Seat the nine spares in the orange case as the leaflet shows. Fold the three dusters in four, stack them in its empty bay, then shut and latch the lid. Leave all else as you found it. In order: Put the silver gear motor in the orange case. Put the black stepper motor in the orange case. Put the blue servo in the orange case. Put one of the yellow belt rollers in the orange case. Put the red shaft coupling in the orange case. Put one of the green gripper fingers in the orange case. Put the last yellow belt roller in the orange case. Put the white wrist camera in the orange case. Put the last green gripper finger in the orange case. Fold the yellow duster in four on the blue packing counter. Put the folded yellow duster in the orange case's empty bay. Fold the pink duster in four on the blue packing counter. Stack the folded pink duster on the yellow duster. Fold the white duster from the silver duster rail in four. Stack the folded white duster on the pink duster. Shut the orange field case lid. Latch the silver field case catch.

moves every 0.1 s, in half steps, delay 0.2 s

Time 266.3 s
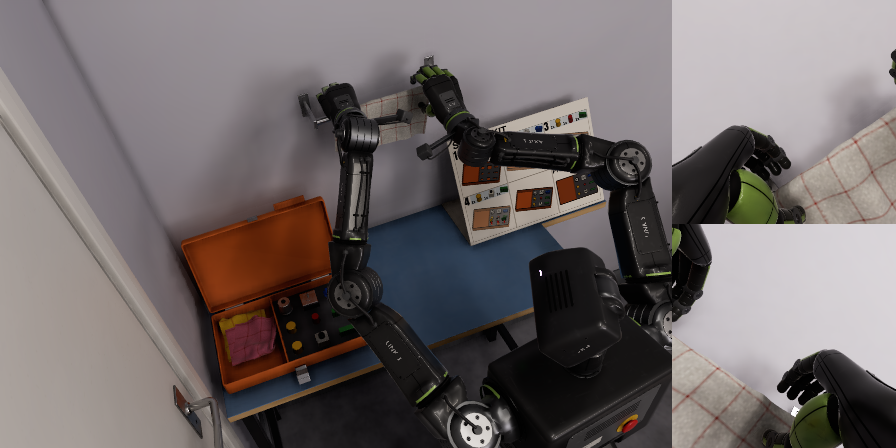C544 R525670521469540586486409538042t515518625i521575625m504575625r487576622l472578609e617692462 L479669509484574565518567428042t515482625i521425625m504424626r488424621l473422609e479704410

R498502505 L500506504
hold
R502498499
hold
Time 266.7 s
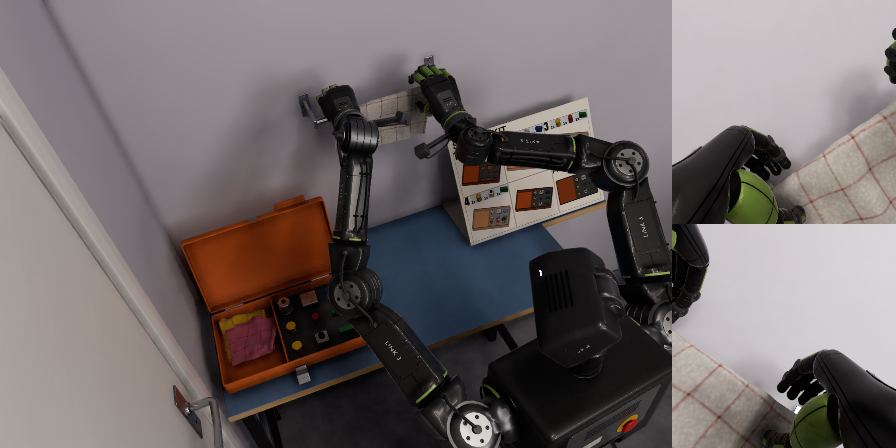C544 R524671523469540586486409538042t515518625i521575625m504575625r487576622l472578609e616693462 L479670511484574565518567428042t515482625i521425625m504424626r488424621l473422609e479706410

hold
hold
hold
L503496496
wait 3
Rt500506500i500495500m500495500r500494500l500494500 Lt500494500i500505500m500505500r500505500l500505500
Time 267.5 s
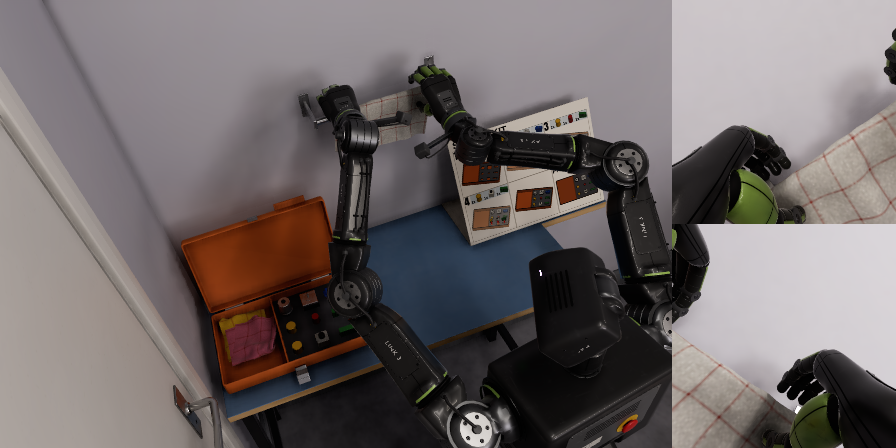C544 R524670523469540586486408538042t515518625i521575625m504575625r487576622l472578609e616693463 L479670510484574565518567428042t515482625i521425625m504424626r488424621l473422609e479706410

hold
Rt500506500i500495500m500495500r500494500l500494500 Lt500495500i500505500m500506500r500505500l500505500
Rt500505500i500495500m500495500r500494500l501495500 Lt500495500i500505500m500506500r500505500l500505500
Rt500505500i500496500m500495500r500494500l501495500 Lt500495500i500505500m500506500r500505500l500505500
Rt500505500i500495500m500495500r500494500l500495500 Lt500495500i500505500m500506500r500505500l500505500
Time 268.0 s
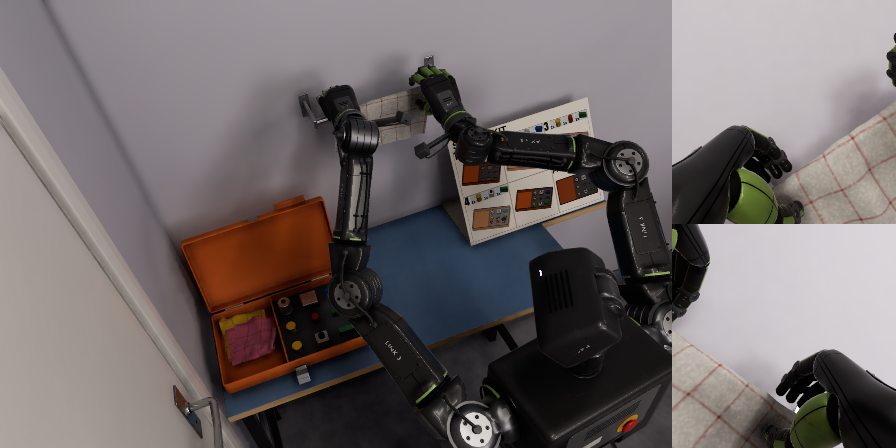C544 R524670523469540586486408538032t515524625i521570625m504570625r487570622l472572609e616693463 L479670510484574565518567428032t515477625i521430625m504430626r488429621l473427609e479706410

Rt500505500i500495500m500495500r500494500l500495500 Lt500495500i500505500m500506500r500505500l500505500
Rt500505500i500495500m500495500r500494500l500495500 Lt500495500i500505500m500506500r500505500l500505500
Rt500505500i500495500m500495500r500494500l500495500 Lt500495500i500505500m500506500r500505500l500505500
Rt500505500i500495500m500494500r500494500l500495500 Lt500495500i500506500m500507499r500505500l500505500
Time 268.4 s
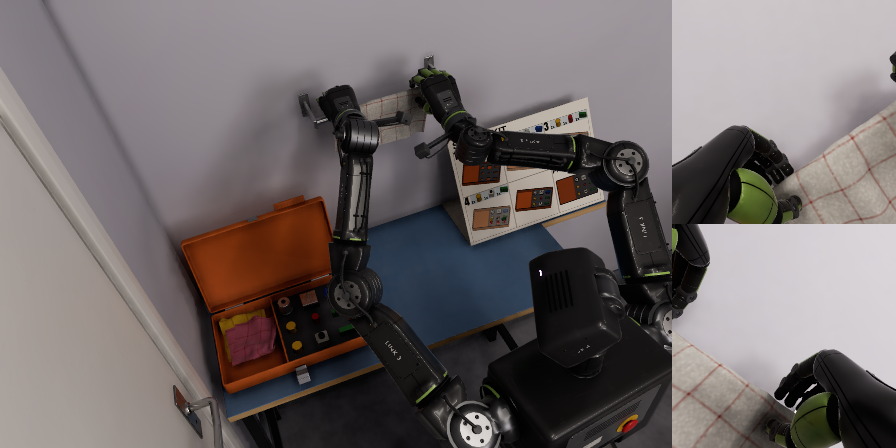C544 R524670523469540586486408538019t515530625i521564625m504564625r487562622l472565609e616693463 L479670510484574565518567428019t515471625i521436625m504437626r488435621l473433609e479706410

Rt500506500i500495500m500494500r501493499l500495500 Lt500495500i500507500m500505499r500505500l500505500
Rt500508499i500494500m500493499r501492499l500495500 Lt500494499i500508499m500503498r500505500l500505500
Rt500504499i500493500m500492499r501494499l500495500 Lt500492499i500504498r500506500l500505500
Ri500492499m500494498r500497498l500495500 Lt500492499i500504498r500506500l500505500
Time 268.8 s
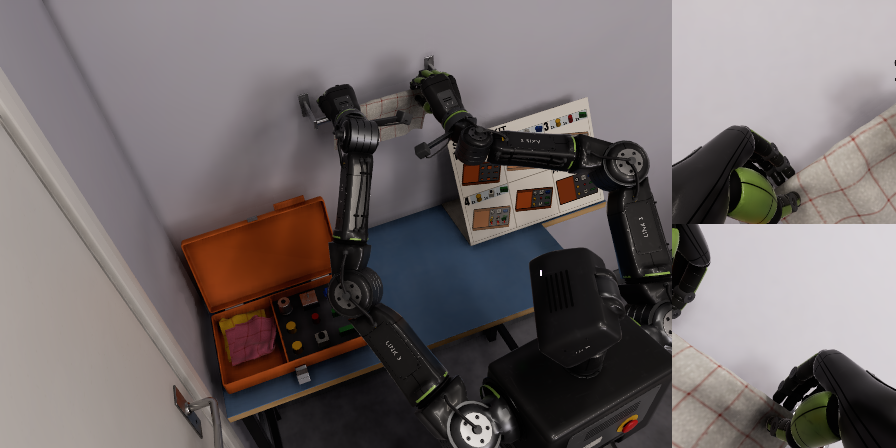C544 R524670523469540586486408538013t515532626i521560626m504560627r487558623l472559609e616693462 L479670510484574565518567428014t515467625i521438627m504439627r488441622l472440609e479705410

Ri500490498m501497498l500495500 Lt500495498i500508498m500503499r500506499
Rt500506498i500493498m501495498r500498499l500495500 Lt501490497i500510498m500505499r501504498l500503500
Rt500511497i499492497m501495498 Li499510498r501505498
R498508505t500513497i499491497m500494498 Lr501503499
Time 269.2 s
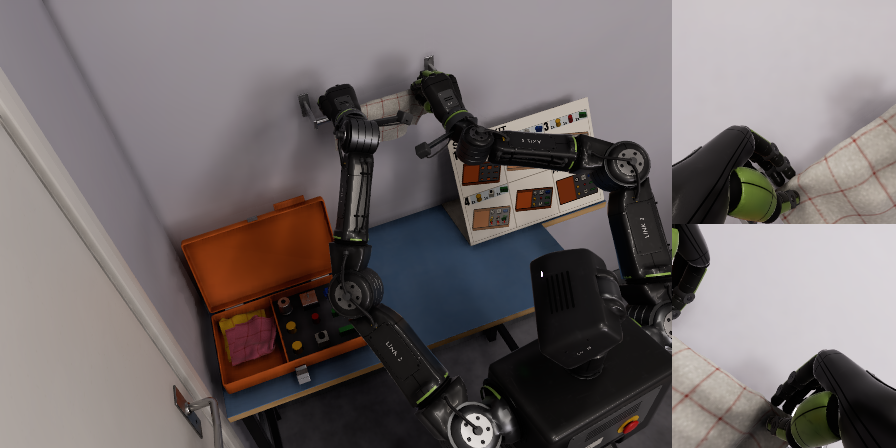C544 R524669523469540586486408537010t515532626i522557627m503557627r487554621l472552609e616693462 L480669510484574565517567428011t515465626i521440626m504440626r487444623l472446609e479705410

Lr500501500
Rt501508498i499494498r500499500 Lt500494498i500508498m500503499r500501500
Rt501508497 Ll500501500
Rt501509497i499493497m501495498
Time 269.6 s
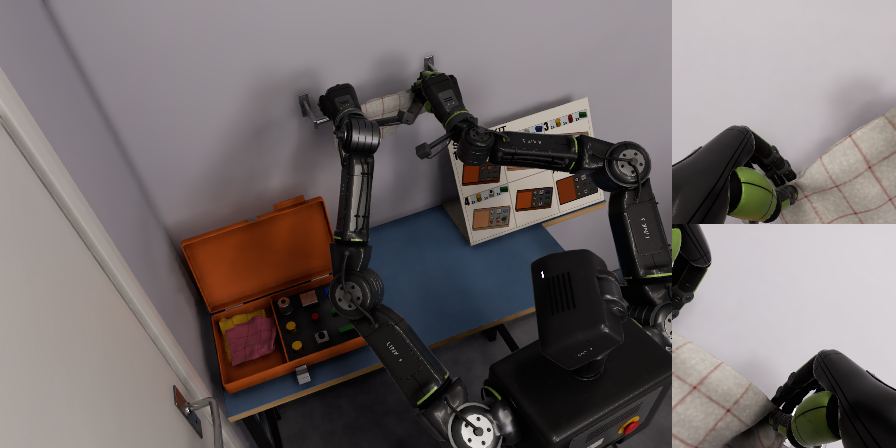C544 R524669522469540586486408537001t515538624i522553626m504555626r487552622l472549609e616693462 L480669509484574566517568429002t516460624i521443626m504442626r488447622l472448609e479705410

Rr500499500
hold
hold
Rr500499500
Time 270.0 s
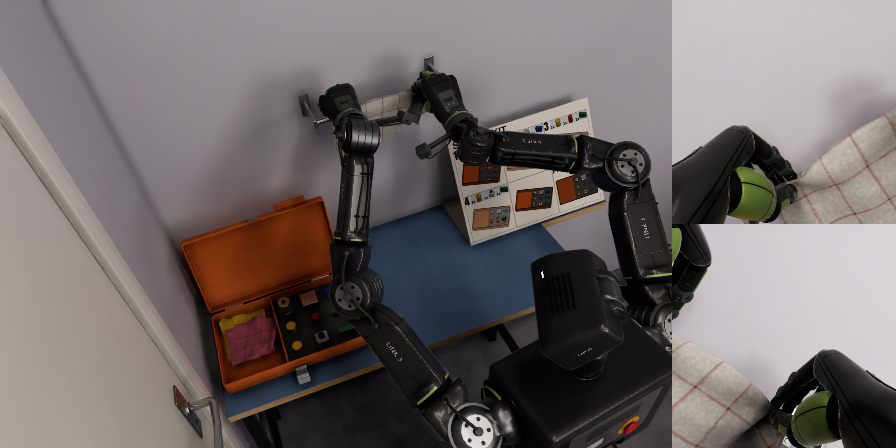C544 R524669522469540587486408537000t515539624i521553626m504555626r487551622l472549609e616693462 L480668509484573566518568429001t515459623i522444627m504443626r488448622l472449609e479705410

hold
hold
Rr500499499
hold
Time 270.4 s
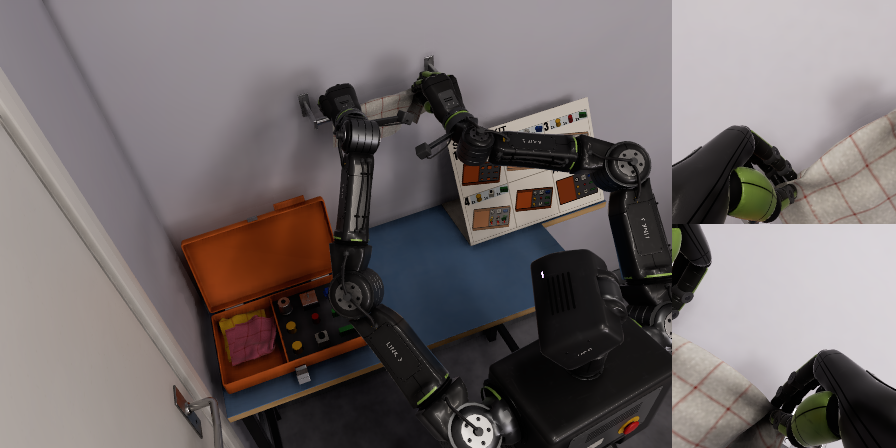C544 R524669522469540587486408537000t515539624i521553626m504555626r487551622l472549609e616693462 L480668509484573566518568429001t515459623i522444627m504443626r488448622l472449609e479705410

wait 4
R499508507t501510497i499492498 L498510505
R500506504t502513496i499491497m500494498 L499506503
R502504499t502514495i499490496 L500502500
R505500496 L500496496
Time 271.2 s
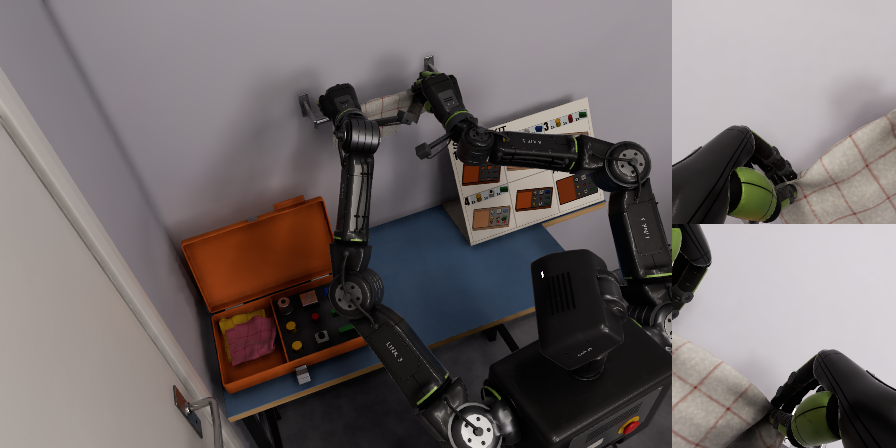C544 R524669522469540587486408537000t515539624i521553626m504555626r487550621l472549609e616693462 L480668509484574566518568429000t515459623i522444627m504443626r488448622l472449609e479705410

R507494490 L504490489t501495499i499507498m500503499r500501500
R507488486 L506484484t501494498i499507497
R507480481m500495498 L508480479t501492497i499508497m500503499
R507478481 L507478477t501491497i499509497r500501499l500501500
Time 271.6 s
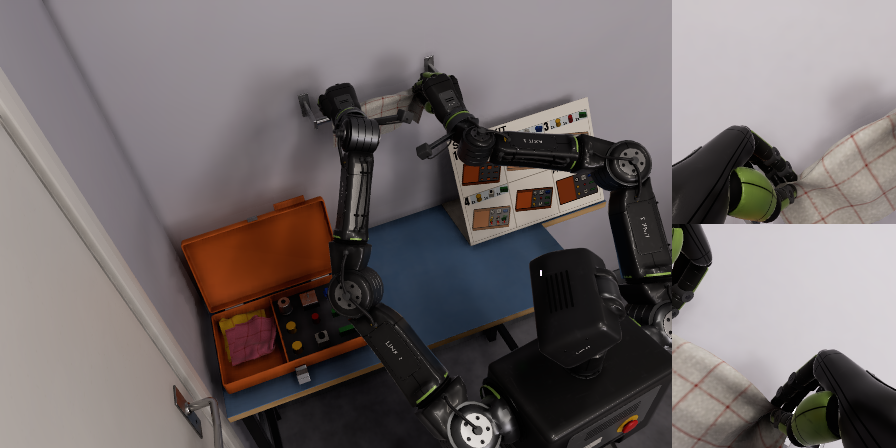C544 R525669521469540586486409538000t515540624i521554626m504553626r487550621l472549609e617692462 L480668508484574565518567428000t515459624i522445626m504444625r488448622l472449609e479704410

R506482484 L505482482t501490497m500504499
R504488489 L504488489t501489496i499510496m500504498
R502492495 Lt501487495i499511496
L503496496
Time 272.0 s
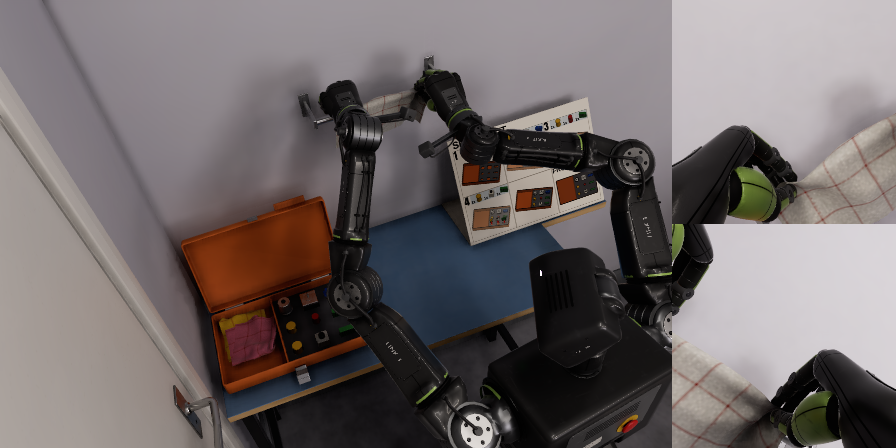C544 R526666518469540586486409538000t515540624i521554626m504552626r487550621l472549609e618690461 L481664505484574565518567428000t515458624i521445626m504445625r488450621l472449609e479702408

hold
R503498496
hold
hold
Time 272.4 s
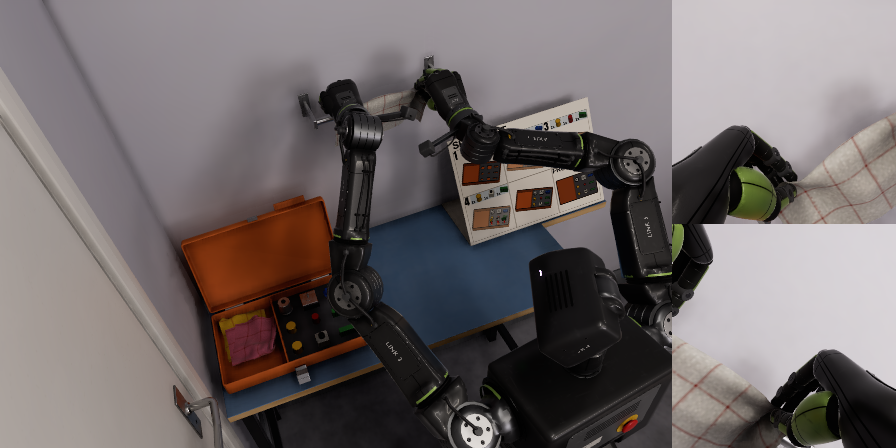C544 R526665517469540586486409538000t515540624i521554626m504552626r487550621l472549609e618690460 L481664504484574565518567428000t515458623i522445627m504445625r488450621l472450609e479702408

hold
hold
hold
hold
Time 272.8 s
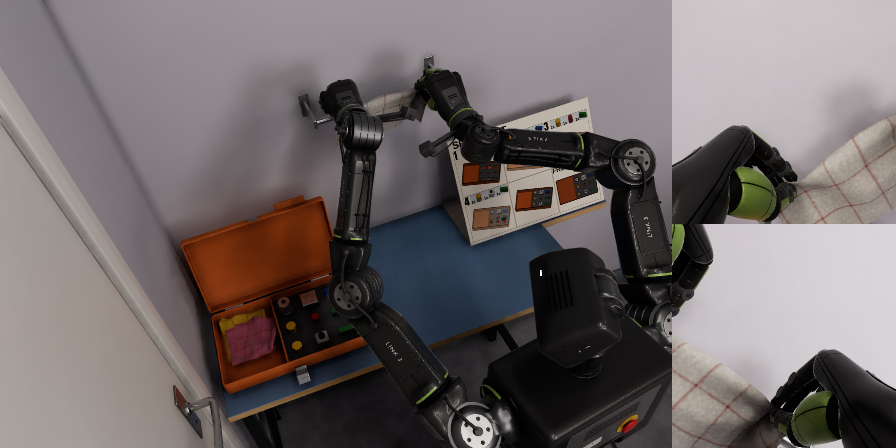C544 R526665517469540586486409538000t515540624i521554626m504552626r487550621l472549609e618690460 L481664504484574565518567428000t515458623i522445627m504445625r488450621l472450609e479702408

hold
hold
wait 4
R504496489497500499500 L504498489500502500500
R508494479495498498500 L508496479498502501500
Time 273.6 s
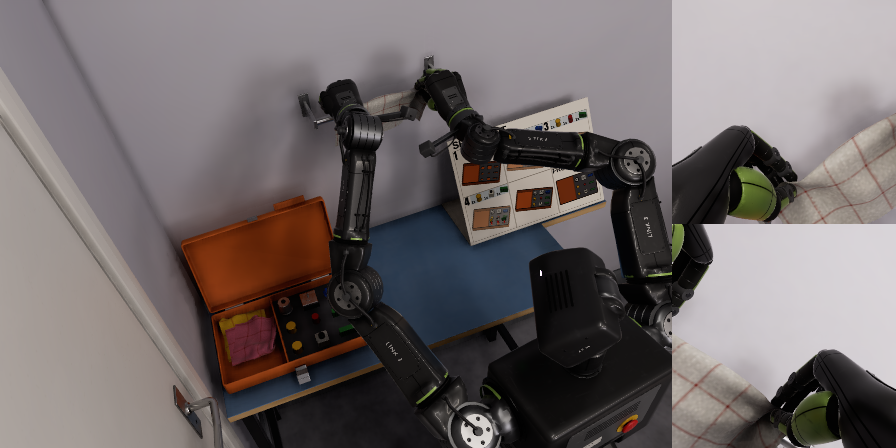C544 R526665517469540586486409538000t515540624i521554626m504552626r487550621l472549609e618690460 L481664504484574565518567428000t515458623i522445627m504445625r488450621l472450609e479702408

R511490466491498495500e511484486 L511494466497502499500
R512488459489498494500e511480482 L513490457497502499500
R513488457487498495500e509482482 L511492453497502499500
R513490457487498495500e510486484 L512492455496502500500
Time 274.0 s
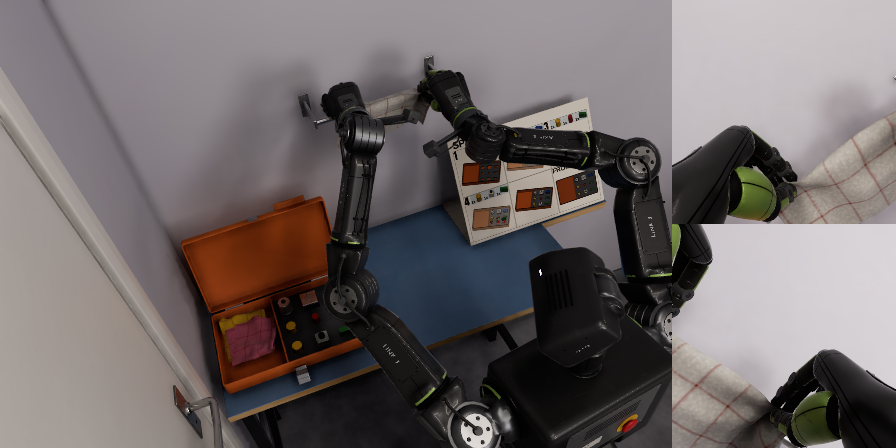C544 R527664512469545584484411542000t515540624i521554626m504552626r487550621l472549609e619688459 L483663499485575564517566427000t515458623i522445627m504445625r488450621l472450609e477702406

R513490457487498495500e508486485 L513494457496504500500
R514490458487498495500e508486485 L515492457496504500500
R513488457487498495500e508486483 L513494457
R513492457487498495500e506486484 L515494456496502500500
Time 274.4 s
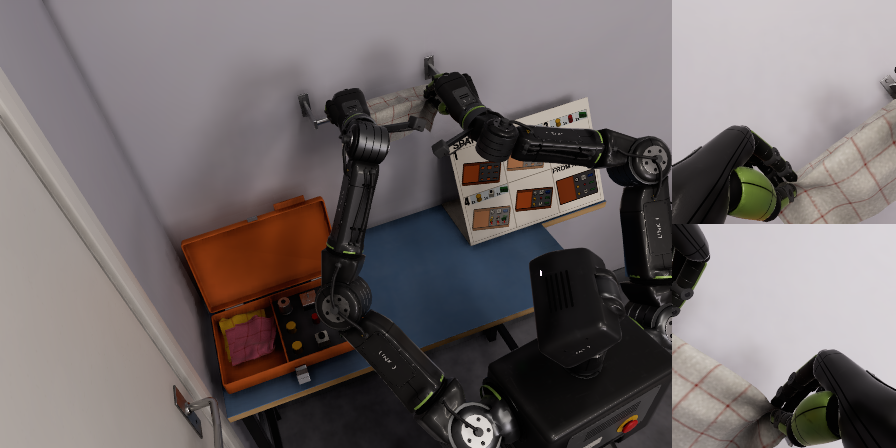C544 R530663503470554578480416550000t515540624i521554626m504552626r487550621l472549609e621685455 L485662490486577563516564425000t515458623i522445627m504445625r488450621l472450609e473702403

R512496459487498495500 L512498459495504498500
R511506466484498494500 L510506464492504497500e487498482
R508526479481496491500 L507530477488504497500
R504546489478496490500 L504550489483504497500
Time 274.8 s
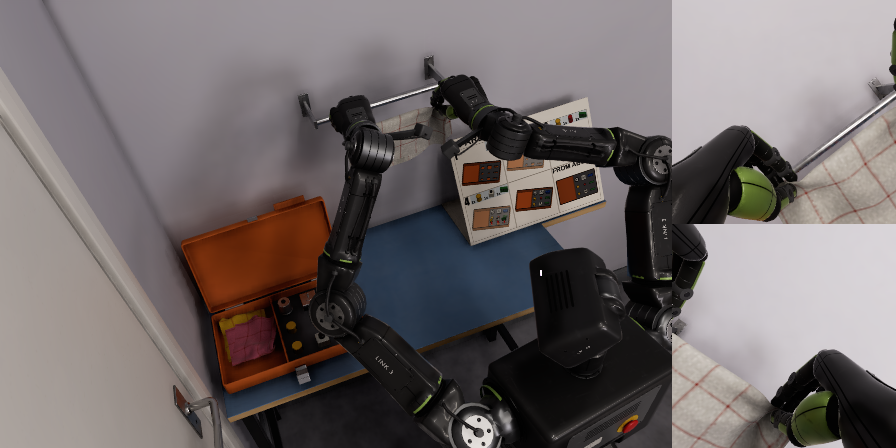C544 R532663494471563572476422558000t515540624i521554626m504552626r487550621l472549609e623682452 L488662481488579561514562423000t515458623i522445627m504445625r488450621l472450609e471701399

R502562499475496489500 L501564497480504496500
R501566502473496489500 L500568500479504497500
R500568500473496489500e500514515 L500568500479506497500
R499566498475496489500e502514514 L499568498479506497500
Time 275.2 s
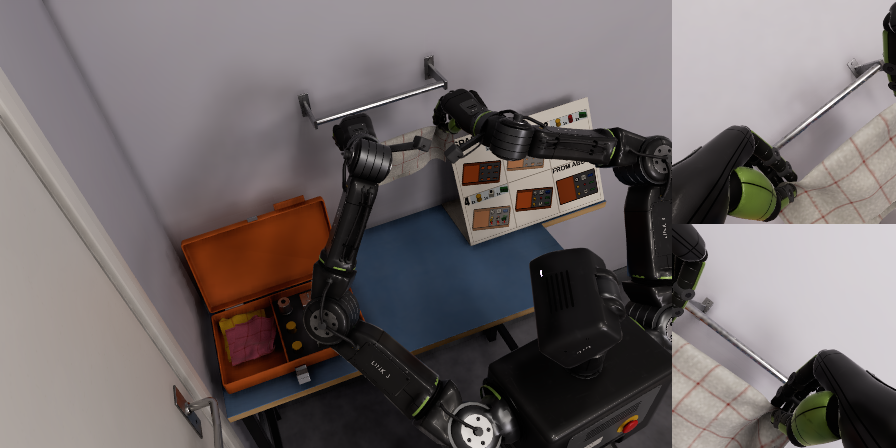C544 R533674492474576559468435569000t515540624i521554626m504552626r487550621l472549609e623683454 L488674479492586551514551415000t515458623i522445627m504445625r488450621l472450609e467705398

R502566499475496489500e500518518 L500568496480504496500
R502568499473496489500e499520521 L501568497480504496500
R500568500473496490500e496522520 L500570500479504497500
R499568503476496491500e497524521 L500570500480504496500
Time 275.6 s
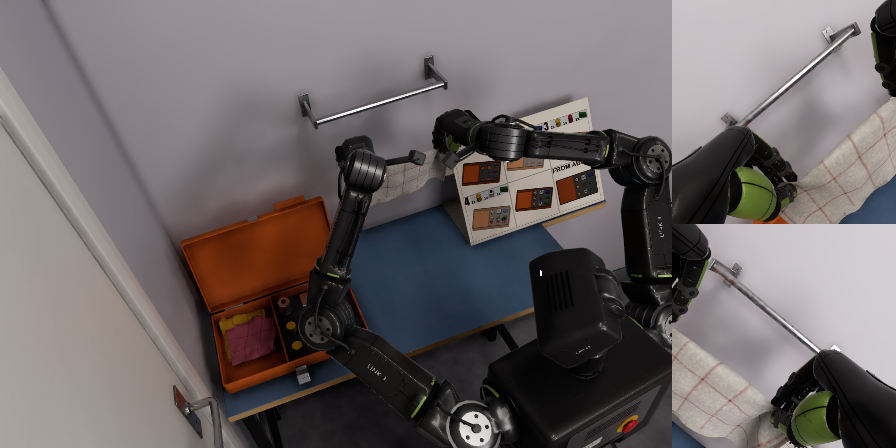C544 R532689491479588543461452579000t515540624i521554626m504552626r487550621l472549609e623687457 L488689478496593537512538408000t515458623i522445627m504445625r488450621l472450609e464711398

R500568504481496491500e497524521 L501568502483504497500
R500568504483498492500 L500568504486502498500
R500568504486498493500 L498568505488502499500
R499568507489498494500 L499570507488502499500
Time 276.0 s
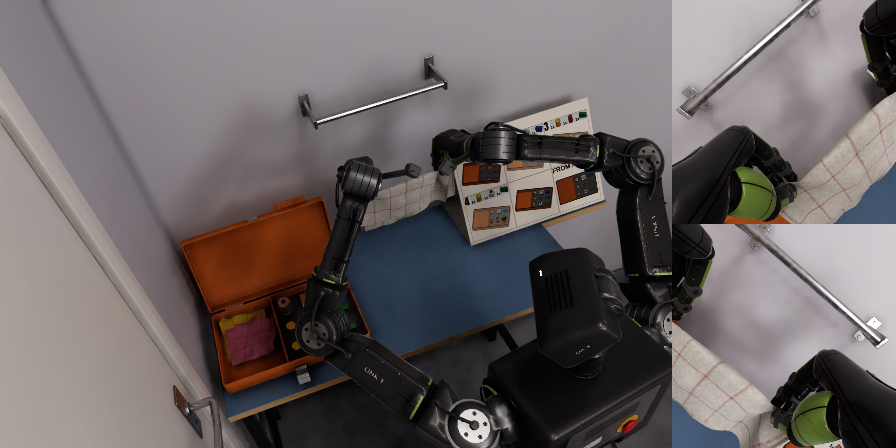C544 R532705492484595527456469584000t515540624i521554626m504552626r487550621l472549609e623692462 L488705478500597524510524404000t515458623i522445627m504445625r488450621l472450609e461718399

R499568507489498494500 L499568507488500499500e489528496
R499568507489500494500 L501568506488500499500
R499570507489500494500e499524516 L498568505490502498500
R499568507489500494500e499522516 L499570507490502498500
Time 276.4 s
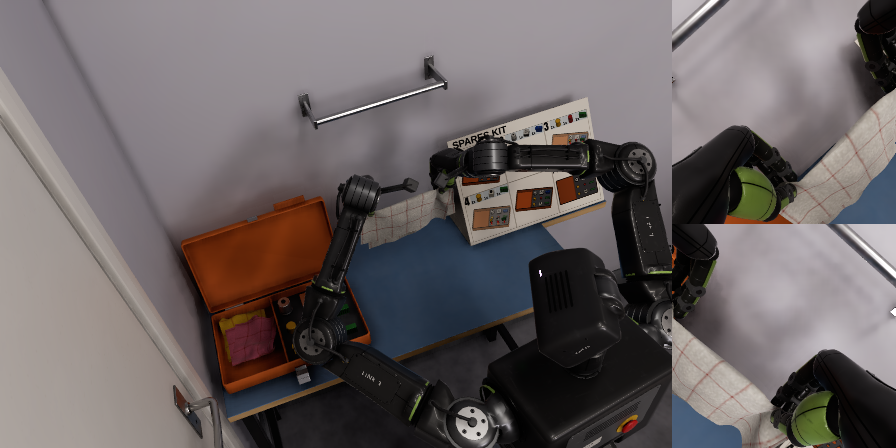C544 R531718493488597519454478586000t515540624i521554626m504552625r487550621l472549609e623698466 L487719480501599517510517402000t515458623i522445627m504445625r488450621l472450609e458725399

R499568507487498495500e498528519 L499570507488500499500
R499570507487498495500e495532518 L501570506488500499500
R499570507489498496500e494532516 L499568507490502498500
R499566507489500496500 L499566507490502498500
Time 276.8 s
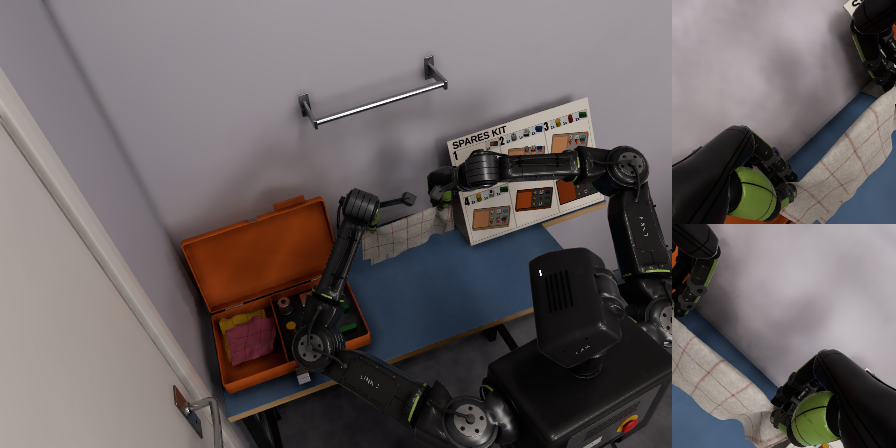C544 R531736495493599508453489588000t515540624i521554626m504552625r487550621l472549609e622703470 L487736481502600508509508401000t515458623i522445627m504445625r488450621l472450609e457732399

R500552504491500495500 L498554505493500499500
R499538503494500496500 L499538503494500501500
R500518500 L500518500
R502504499
